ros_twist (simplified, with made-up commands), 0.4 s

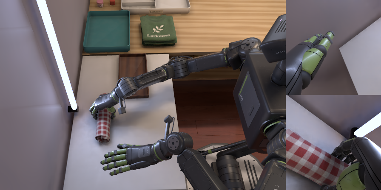R 663 -97 26, 5 0 -100, 100 -4 5, 59, tips 15 12 125, 21 84 125, 4 87 125, -13 84 121, -28 85 110. L 527 209 171, 20 0 -98, -98 1 -20, 30, tips 56 -104 74, 27 -144 96, 4 -153 102, -18 -145 98, -40 -123 85. Base. Camera 502 644 1085, -1 -63 -78, -100 2 0

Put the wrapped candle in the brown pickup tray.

right_twist: {linear: {x: 0.000, y: -0.001, z: -0.003}, angular: {x: 0.00, y: 0.00, z: 0.00}}
right_gripper: {position: 0.030}
right_thumb: {thumb_x: 0.002, thumb_y: 0.066, thumb_z: -0.010}
right_index: {index_x: -0.003, index_y: -0.034, index_z: -0.002}
right_middle: {middle_x: 0.000, middle_y: -0.015, middle_z: -0.003}
right_ring: {ring_x: 0.000, ring_y: -0.014, ring_z: -0.002}
right_little: {little_x: 0.000, little_y: -0.015, little_z: 0.001}
left_twist: {linear: {x: 0.000, y: 0.000, z: 0.000}, angular: {x: 0.00, y: 0.00, z: 0.00}}
left_gripper: {position: 0.030}
left_thumb: {thumb_x: 0.000, thumb_y: 0.000, thumb_z: 0.000}
left_index: {index_x: 0.000, index_y: 0.000, index_z: 0.000}
left_middle: {middle_x: 0.000, middle_y: 0.000, middle_z: 0.000}
left_ring: {ring_x: 0.000, ring_y: 0.000, ring_z: 0.000}
left_little: {little_x: 0.000, little_y: 0.000, little_z: 0.000}
cmd_vel: {linear: {x: 0.000, y: 0.000}, angular: {z: 0.000}}
